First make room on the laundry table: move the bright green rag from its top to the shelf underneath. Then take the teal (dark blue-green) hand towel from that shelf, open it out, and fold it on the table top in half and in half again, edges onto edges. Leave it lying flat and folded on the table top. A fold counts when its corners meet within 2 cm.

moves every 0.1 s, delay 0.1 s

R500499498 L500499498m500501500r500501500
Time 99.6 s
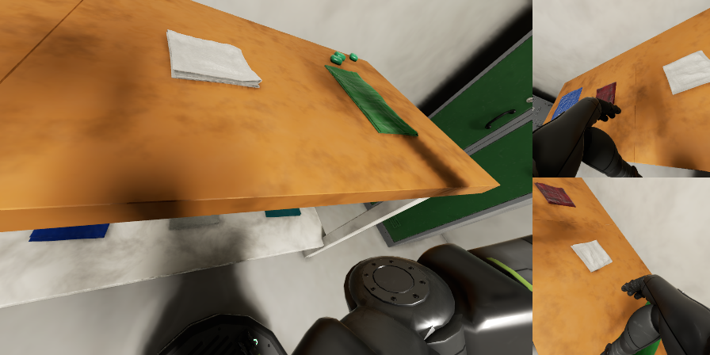C549 R560486313500600500434500575096t515488623i521606624m504606625r487607622l472604602e618494263 L471490274500600500566500425096t515512623i521394624m504394625r487393622l472396602e436480211 E455533

R503503505500502500500t500506501i500494501m500494500r500494500l500496502 L493500497500503500500t500494501i500506501m500506500r500506500l500504502
R509509516500504500500t500511501i500489501m500488500r500488500l500491504 L482502494500507500500t500489501i500511501m500512500r500512500l500509504
R514515528500507500500t500511501i500488501m500488500r500488500 L470505491500510500500t500488501i500512501m500512500r500512500
R518520536500509500500t500512500i500488500m500488500r500488500 L462506489500513500500t500487500i500512500m500512500r500512500
R521523541501510500500t500512500i500489500m500488500r500488500l501495503 L458507488501515500500t500488500i500511500m500512500r500512500l501505503
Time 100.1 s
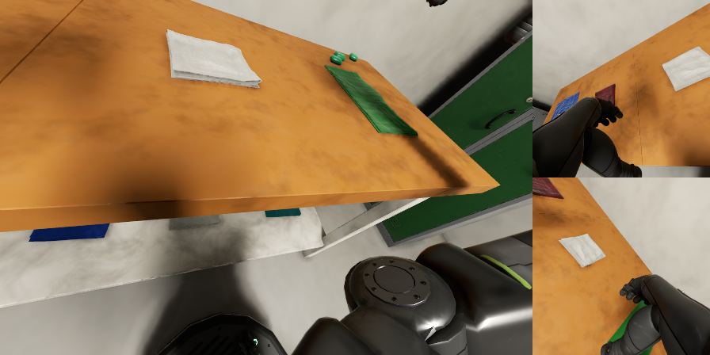C549 R565491322500600499440500580080t515499624i521594626m504594625r488595622l472596606e619497265 L463492272500600500557500418079t515500624i521406626m504406625r488406622l472404606e428483208 E455533

R522523541501511500500t500512500i500489500m500488500r500488500l501491503 L458507488500516500500t500488500i500511500m500512500r500512500l501509503
R523524542501511499500t500513500i500489500m500488500r500488500l501486503e503510512 L456507487500516500500t500487500i500511500m500512500r500512500l501514503e466525479
R522524543501511499500t500506500i500494500m500493500r500494500l500488501e501508512 L456507488500516500500t500489500i500511500m500512500r500512500l500516501e470525478
R522524543500511500500t500508499i500496499m500498499r500495500l500492500e500508514 L455507487500516500500t500490500i500511500m500511500r500510500l500512500
R522524542500511500500t500499500i500498500m500498500l499500500 L456508488500516500500t500497500i500506500m500505500r500505500l500504500
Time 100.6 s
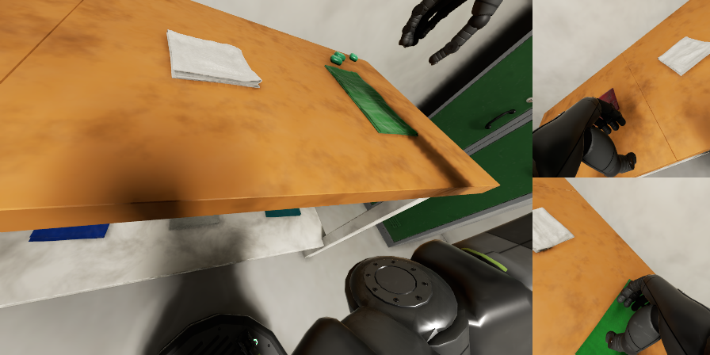C549 R576505345500600500457500590048t515515624i521578626m504578625r488579622l473581609e622503272 L440496266500600500531500405043t515482624i521424626m504425625r488424622l473421609e409496197 E455533

R522525542501511500500t500503500i500496500m500496500r500497500l500497500 L456507488500517500500t500498500i500504500m500503500r500503500l500504500
R521527541501511499500t500506500i500496500m500498500r500498500 L455508487500517500500t500501500
R518530535501509499500t501521496i500490498m500495499 L456507487500516500500t500495499i500504499m500503499
R515534527501508500500t500501500i500499500m500499500 L456507487500516500500t500498500i500500499m500501500
R509533516501506500500i500502501 L463506489500514500500t500495500i500502500m500501500
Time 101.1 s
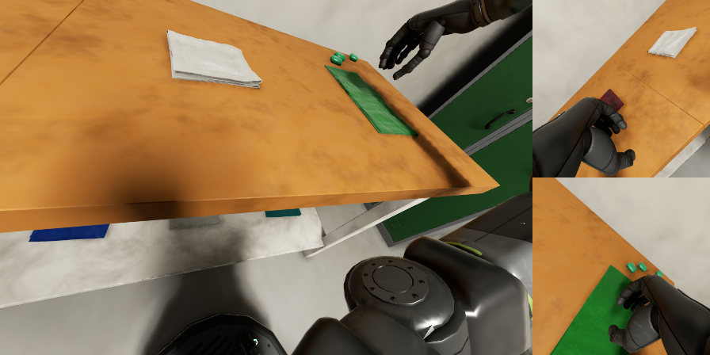C549 R587520367500600499474500596028t515529623i521570624m504574625r488575622l473577609e621509281 L416501260500600500501500400032t515478624i521431625m504430625r488429622l473427609e399509189 E455533

R503528506e506511499 L473504492500510500500t500500501i500498500m500499500
R500517500i500502500 L484502494500506501500
R500506498 Lt500501500i500499500
L499500498
hold
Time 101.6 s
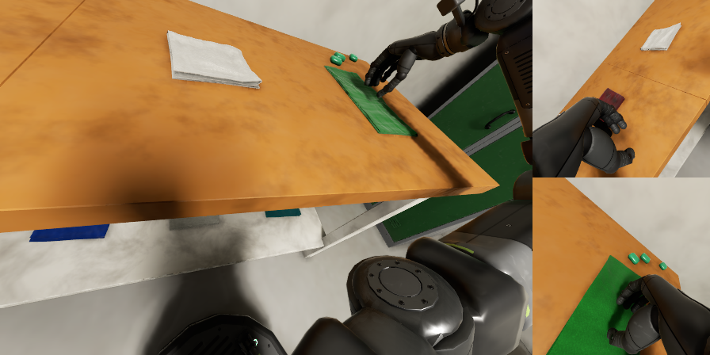C549 R589531370500600500477500597039t515520624i521574625m504574625r488575622l473577609e624515281 L406503258500600500488500401032t515477625i521430625m504430625r488429622l473427609e396514186 E455533

hold
hold
R500498498 L500498498
R501496497
R501496497500501500500 L500498498
hold
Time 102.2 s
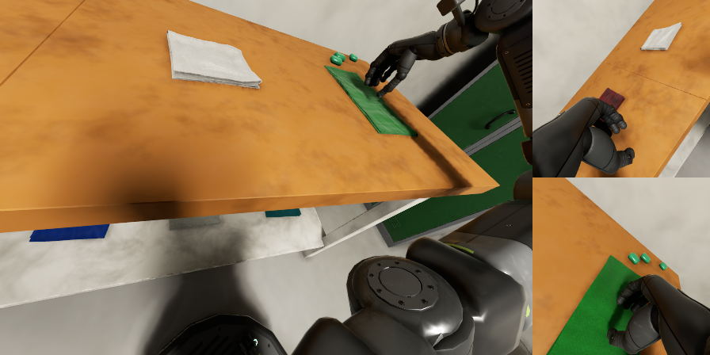C549 R589531370500600500477500597039t515520624i521574625m504574625r488575622l473577609e624515281 L406503258500600500488500401032t515477624i521430625m504430625r488429622l473427609e396514186 E455533

hold
L500499498
hold
R500501498
R500503498
R500504499
R500504499
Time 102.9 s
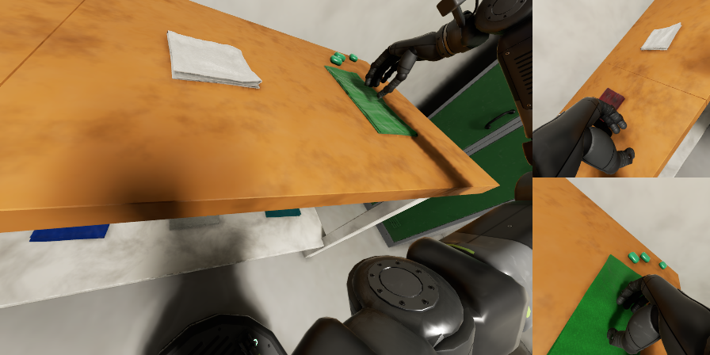C549 R589532369500600500478500598039t515520624i521574625m504574625r488575622l473577609e624515280 L406502258500600500488500401032t515477624i521430625m504430625r488429622l473427609e396514186 E455533

R500504499
R500504498
R499505498
R500504499
R500504499
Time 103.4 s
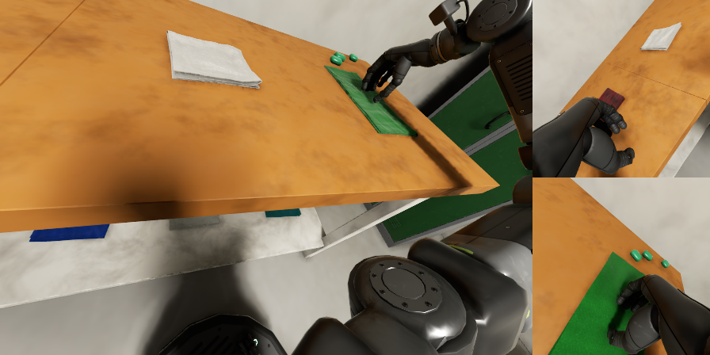C549 R589535369500600500478500598039t515520624i521574625m504574625r488575622l473577609e625516280 L406502258500600500488500401032t515477624i521430625m504430625r488429622l473427609e396514186 E455533

R500504499
R500504498
R500505498
R500498499
R500498499
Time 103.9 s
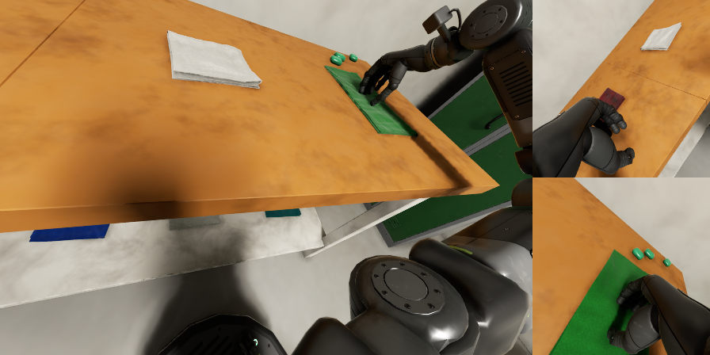C549 R589537369500600501478499598039t515520624i521574625m504575625r488575622l473577609e626517279 L406502258500600500488500401032t515477624i521430625m504430625r488429622l473427609e396514186 E455533

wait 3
Rt500499500
hold
R500499499
R500500499
hold
hold
Rt500502500i500497500m500497500r500496500l500497500
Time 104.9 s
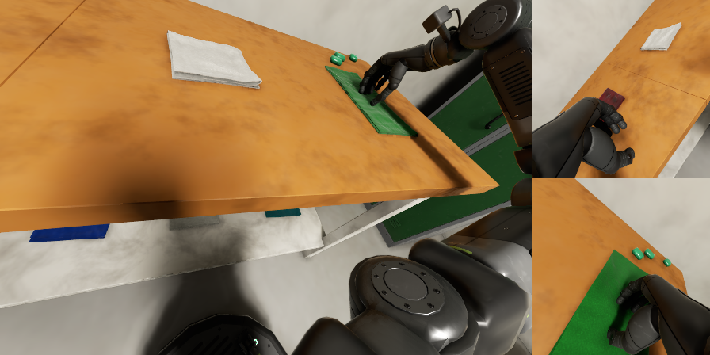C549 R589537370500600500478500598040t515519624i521574625m504574625r488575622l473577609e626517280 L406502258500600500488500401032t515477624i521430625m504430625r488429622l473427609e396514186 E455533

Rt500504500i500496500m500495500r500495500l500495500
Ri500496500r500495500
Rt500504500i500496500m500495500r500495500l500495500
Rt500504500i500496500m500495500r500495500l500495500
Rt500504500i500496500r500495500l500495500
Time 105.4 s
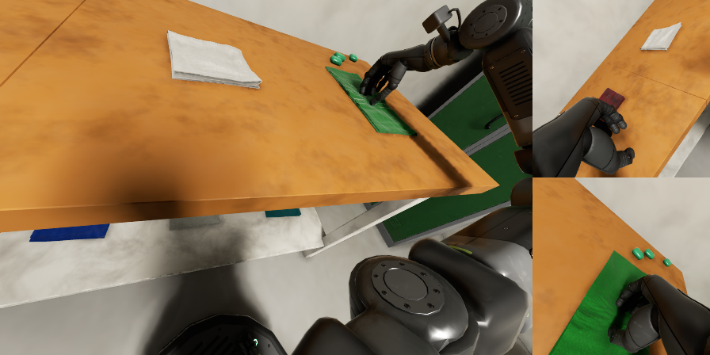C549 R589537370500600500478500598031t515523624i521569625m504569625r488569622l472571609e626517280 L406502258500600500488500401032t515477624i521430625m504430625r488429622l473427609e396514186 E455533

Rt500504500i500496500m500495500r500495500l500495500
Rt500504500i500496500m500495500r500495500l500495500
Rt500505500i500496500m500495500r500495500l500495500
Rt500505500i500496500m500495500r500494500l500495500
Rt500505500i500496500m500495500r500494500l500495500
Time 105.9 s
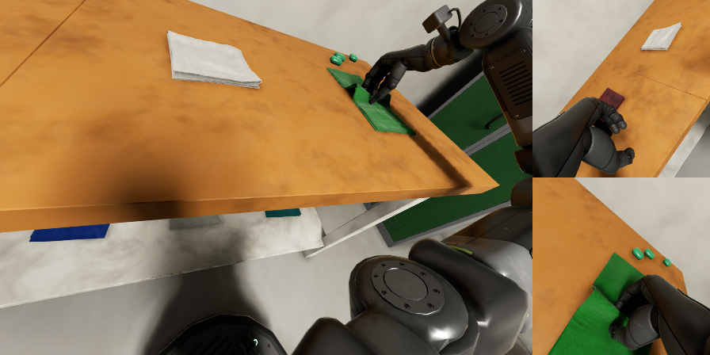C549 R589537370500600500478500598019t515528624i521563625m504562625r488561622l472563609e626517280 L406502258500600500488500401032t515477624i521430625m504430625r488429622l473427609e396514186 E455533

Rt500505500i500496500m500495500r500494500l500495500
Rt500505500i500496500m500495500r500494500l500495500
Rt500506500i500496500m500495500r500494500l500495500
Rt500506500i500495500m500495500r500494500l500495500
Rt500507500i500495500m500495500r500494499l500494500
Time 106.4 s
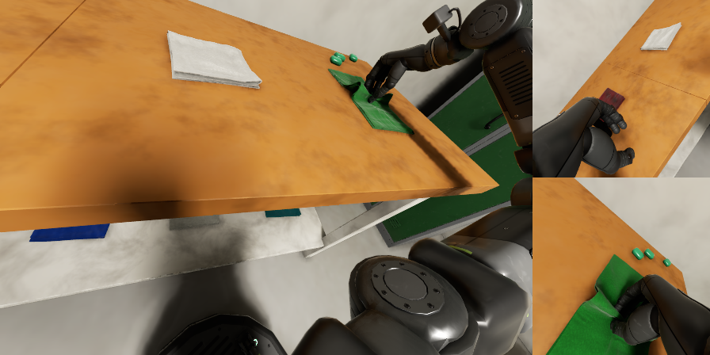C549 R589537370500600500478500598008t515533625i521557625m504555626r488552622l472555609e626517280 L406502258500600500488500401032t515477624i521430625m504430625r488429622l473427609e396514187 E455533

Rt500508500i500495500m500494500l501495500
Rt500507500i500495500m500494500
Rt500509499i500494499
Rt500504498i500492498
Rt502519493i499490496m501494497
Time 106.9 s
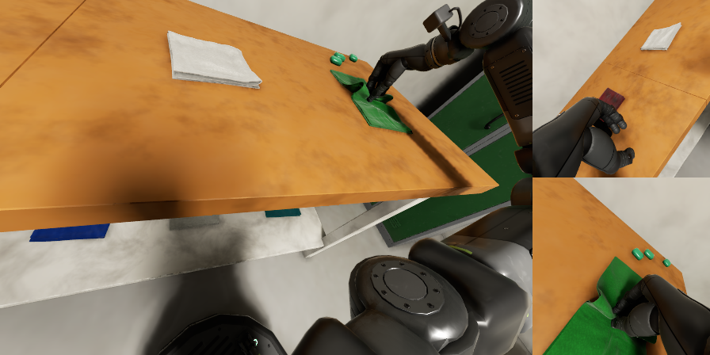C549 R589537370500600500478500598000t515537626i521553626m504550627r487547621l473549609e626517280 L406503258500600500488500401032t515477624i521430625m504430625r488429622l473427609e396514187 E455533

Rt503531487i498485493m501491495
Rt504539482i498481491m501489494
hold
hold
hold
hold
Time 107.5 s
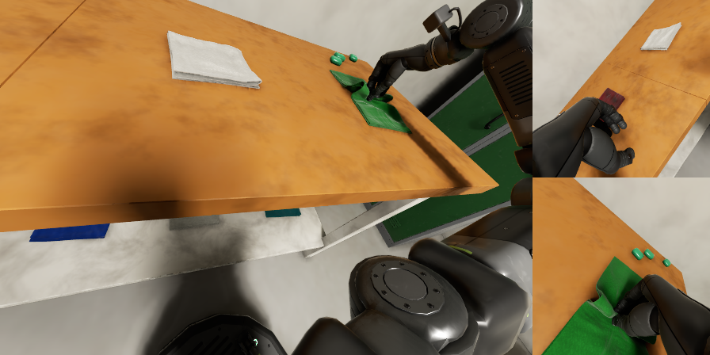C549 R589537370500600500478500598000t515540625i520553626m504549627r487547621l473549609e626517280 L406502258500600500488500401032t515477624i521430625m504430625r488429622l473427609e396514187 E455533

R500498498 L501495498
R501492497e503496501 L502489497e502495504
R501486497501500501500e505491501 L502484497501500501500e504490504
R502480497e506486501 L502480496e505485501
R501479497e505483504 L501480496e506482501
R500475499e504479505 L501476498e508477500
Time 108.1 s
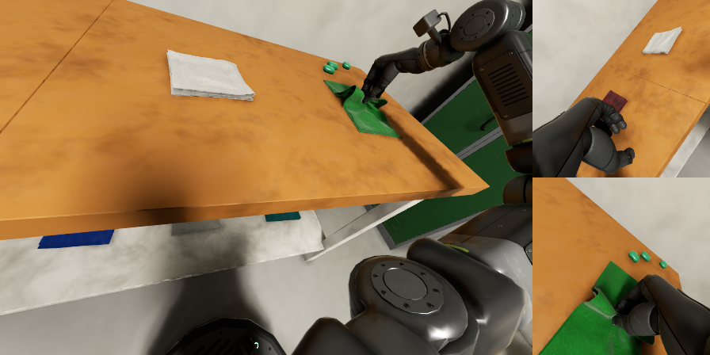C548 R585539373499600501477499597000t515541625i520553626m504550627r487547621l473549609e624521284 L404503259499600501489500401032t515477624i521430625m504430625r488429622l473427609e395517189 E455533

R500472499e503479505 L500472499e509474501
R500474499e503481505 L499475499e509477502
R499474499501500500500e503481505 L500476499501500500500e509477501
R499475499e503481504 L500476499e508476498
R500477498e502482504 L500478498e508476498
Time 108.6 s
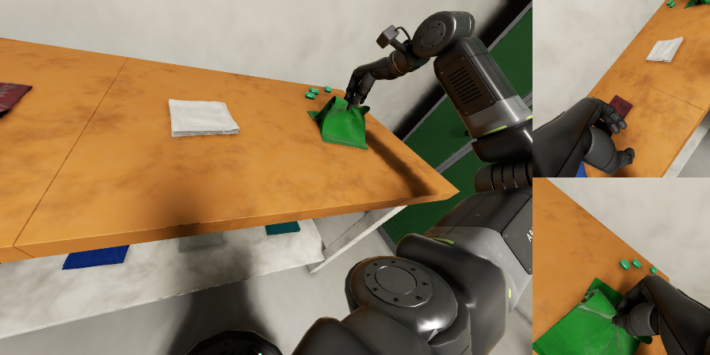C545 R575544383499600501475499597000t515541625i520553626m504550627r487547621l473549609e617529297 L396509265499600501491501400032t515477624i521430625m504430625r488429622l473427609e393523196 E455533

R500480499e502484504 L499481499e508478499
R499479499e502483504 L499479499e508477499
R499477499e501483504 L500478499e509476499
R500475499e499485505 L500477498e509475500
R500479499e499489505 L500481499e508479500
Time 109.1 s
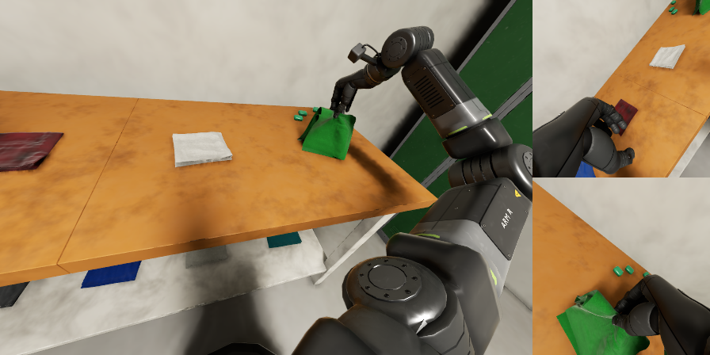C542 R565549392499600501474498596000t515541625i520553626m504550627r487547621l473549609e610536308 L388514271499600501493501400032t515477624i521430625m504430625r488429622l473427609e391527201 E455533

R499482499e499490505 L499482499e507480500
R499480499e499489505 L499481499e507479500
R499477499e498485505 L500479498500500500500e508477501
R500476498e500478501 L500477498e509475501
R501479498e502475498 L499479499e508477501
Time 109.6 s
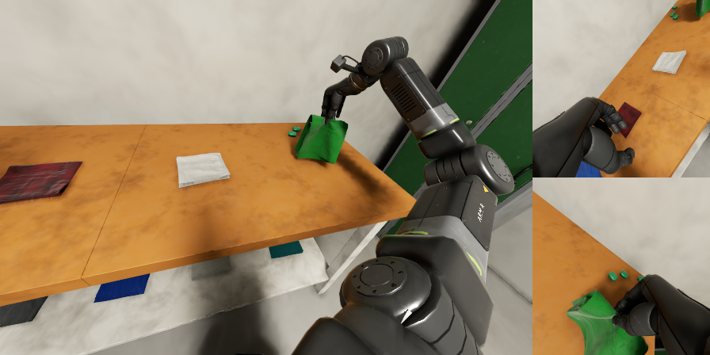C540 R558553399499600501473498596000t515541625i520553626m504550627r487547621l473549609e603543318 L382517277499600501493501400032t515477624i521430625m504430625r488429622l473427609e389529206 E455533

R500479499500500500500e503470496 L499480499e508477501
R499478499e503466495 L499479499500500500500e508476501
R499479499e502467495 L499480499e507478501
R500480499e502471496 L499482499e506481502
R499481499e502472497 L499482499e506481501
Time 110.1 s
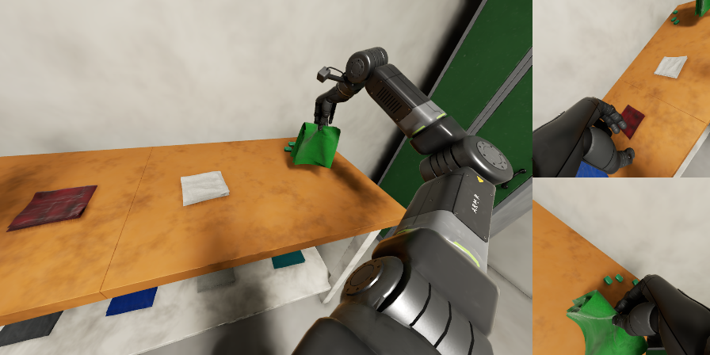C537 R552555404499600501473499596000t515541625i520553626m504550627r487547621l473549609e599540321 L376520282499600501494501400032t515477624i521430625m504430625r488429622l473427609e388531211 E455533

R499476499e501467496 L500478499500500500500e507476502
R500480499500500500500e500472497 L500481499e506479502
R500482499e500477498 L499484499e505483502
R499483499e501478499 L499484499e504484502
R499479499e500474498 L499480499500500500500e505480502
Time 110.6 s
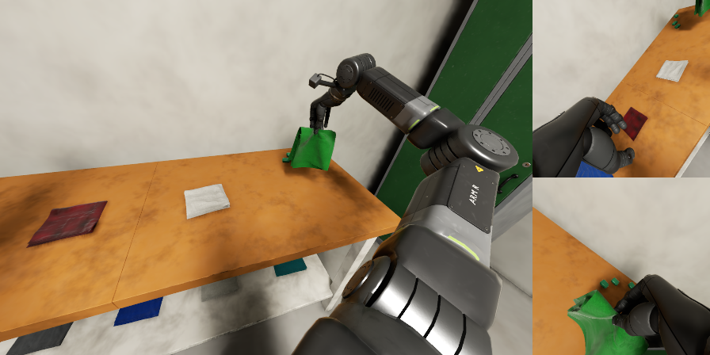C536 R548557408499600500472499596000t515541625i520553626m504550627r487547621l473549609e595537324 L372522286499600500494500400032t515477624i521430625m504430625r488429622l473427609e388532216 E455533

R500481499500500500500e500475499 L499482499e505481503
R500482499e500477499 L500483499e504483503
R499485499e501480500 L499486499e502486501
R499488498e501485500 L499490499e502490502
R499493498e500492500 L499494499e501496503
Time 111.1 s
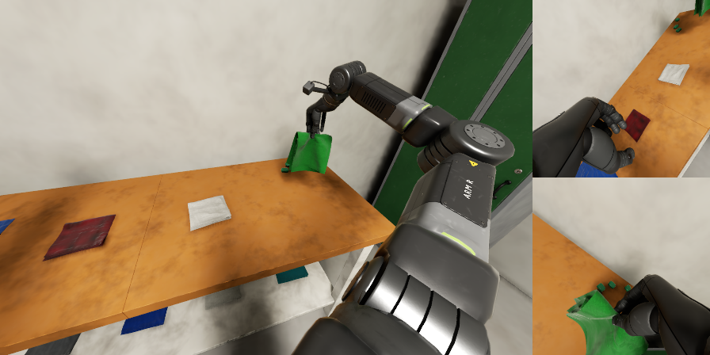C534 R545560412499600500472499596000t515541625i520553626m504550627r487547621l473549609e593536326 L369525289499600500494500400032t515477624i521430625m504430625r488429622l473427609e387534219 E455533

Re500499501 Le502500504
R500498499500500500500 L500498498
R500498499
hold
hold
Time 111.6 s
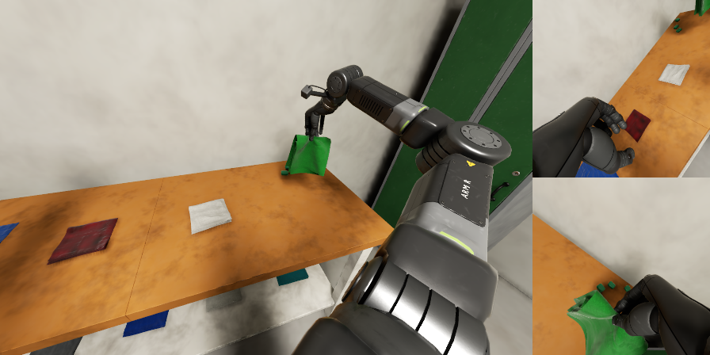C534 R544562412500600500472500596000t515541625i520553626m504550627r487547621l473549609e593536326 L368527289499600500494500400032t515477624i521430625m504430625r488429622l473427609e387536221 E455533

hold
hold
hold
hold
hold
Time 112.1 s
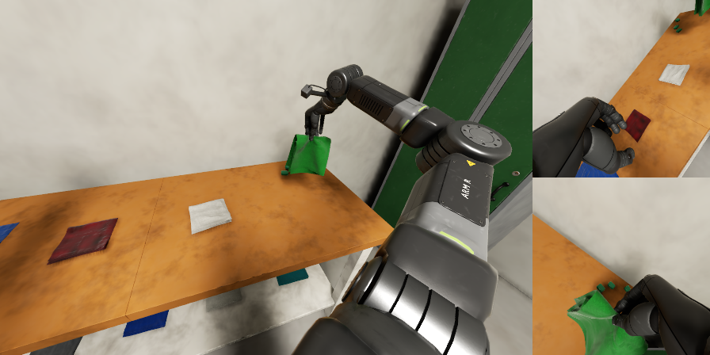C534 R544561412499600500472500596000t515541625i520553626m504550627r487547621l473549609e592536326 L368526289499600500494500400032t515477624i521430625m504430625r488429622l473427609e387536221 E455533

hold
hold
hold
hold
hold
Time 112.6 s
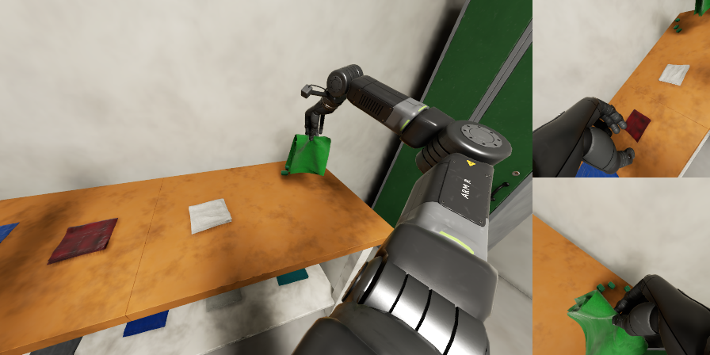C534 R544561412499600500472500596000t515541625i520553626m504550627r487547621l473549609e592536326 L368526289499600500494500400032t515477624i521430625m504430625r488429622l473427609e387536221 E455533

hold
hold
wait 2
R497510504499498504500
R493523511498495508500
R492536515498493512500
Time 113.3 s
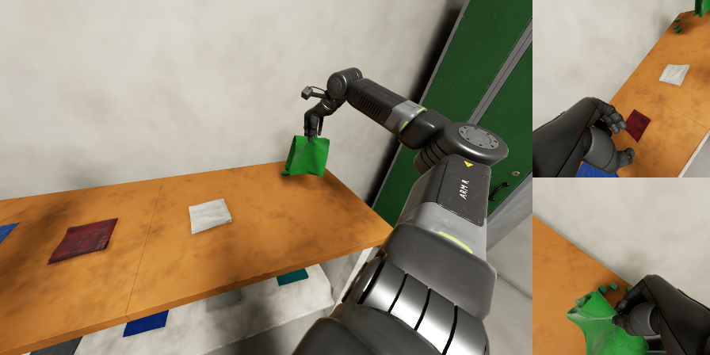C534 R543564414496600499470500595000t515541625i520553626m504550627r487547621l473549609e592537327 L368526289499600500494500400032t515477624i521430625m504430625r488429622l473427609e387536221 E455533

R492544515497492515500
R495549509496492516500
R500550501496492515500
R506549489496492513500
R511546479496493511500e508571490
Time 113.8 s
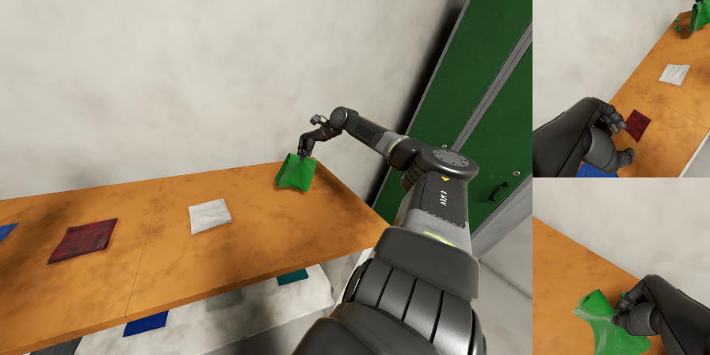C534 R540589418471595490457497590000t515541625i520553626m504550627r487547621l473549609e592550329 L368526289499600500494500400032t515477624i521430625m504430625r488429622l473427609e387536220 E455533

R515539470495495509500e507571482
R521533463495496505500e509558474
R524526458495497502500
R525521455495498500500
R525515454496499499500
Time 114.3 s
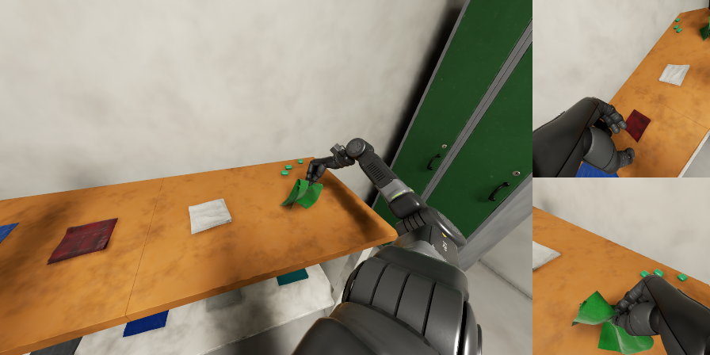C534 R549608400461590479451499587000t515541625i520553626m504550627r487547621l473549609e597583319 L368526289499600500494500400032t515477624i521430625m504430625r488429622l473427609e386536220 E455533

R526513453496499498500
R526511453496500497500e512519463
R525509452496500496500e512514462
R525506452496500496500
R525505452496500496500
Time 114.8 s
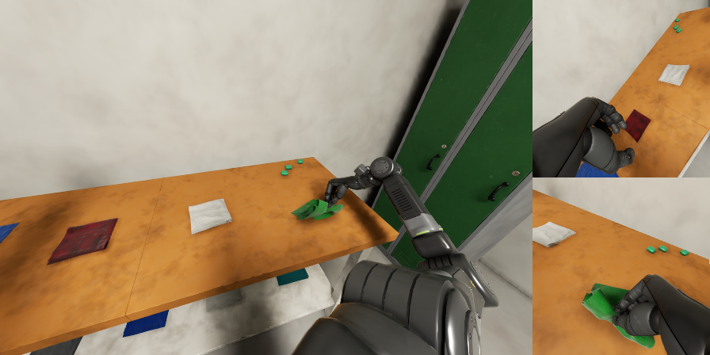C534 R564615376465590474451506587000t515541625i520553626m504550627r487547621l473549609e603597298 L368526289499600500494500400032t515477624i521430625m504430625r488429622l473427609e386536221 E455533

R525504452496500495500
R524503453496500495500
R524502453496500495500
R525502453496500495500
R525501454497501494500
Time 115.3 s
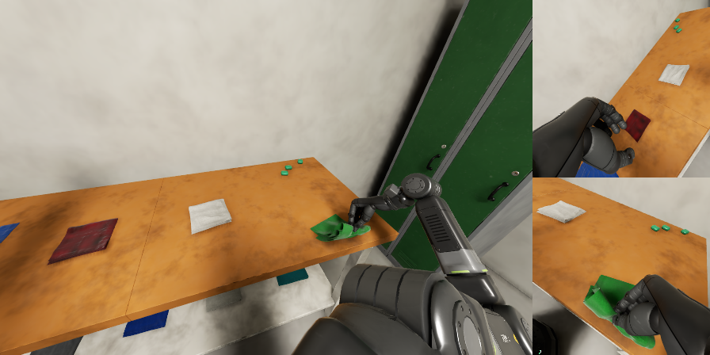C534 R578618351472591470454515587000t515542625i520553626m504550627r487547621l473549609e606602277 L368526289499600500494500400032t515477624i521430625m504430625r488429622l473427609e386536221 E455533

R525501453497501494500
R525500453497501494500
R524499456497501494500
R521499462497501495500
R516499470497501496500
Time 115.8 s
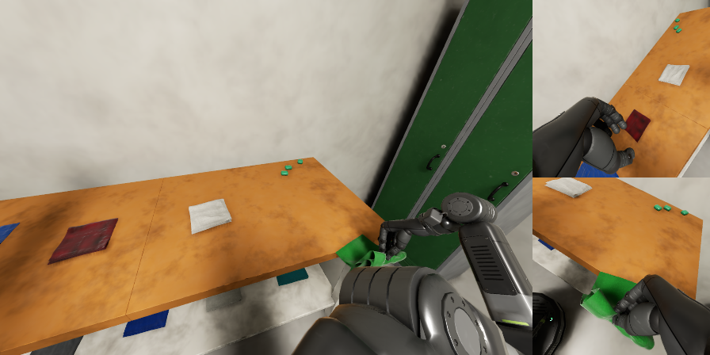C534 R593619327481592466458523588000t515542625i520553626m504550627r487547621l473549609e606601256 L368526290499600500494500400032t515477624i521430625m504430625r488429622l473427609e386536221 E455533

R508499483
R502499495
L498500501
hold
hold
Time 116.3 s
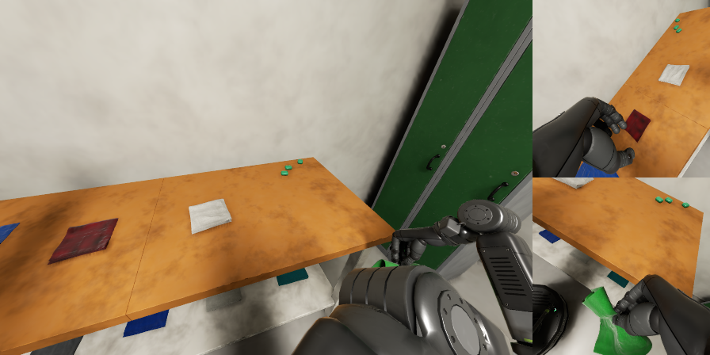C534 R596619321483592464459526587000t515542625i520553626m504550627r487547621l473549609e605600249 L368526290499600500494500400032t515477624i521430625m504430625r488429622l473427609e386536221 E455533

hold
R498499500
R497500501
hold
hold
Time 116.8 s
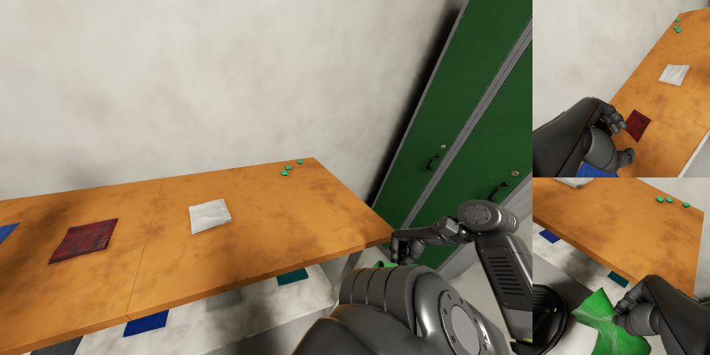C534 R596619321483592464459527587000t515542625i520553626m504550627r487547621l473549609e605600249 L368526290499600500494500400032t515477624i521430625m504430625r488429622l473427609e386536221 E455533

hold
hold
hold
hold
hold
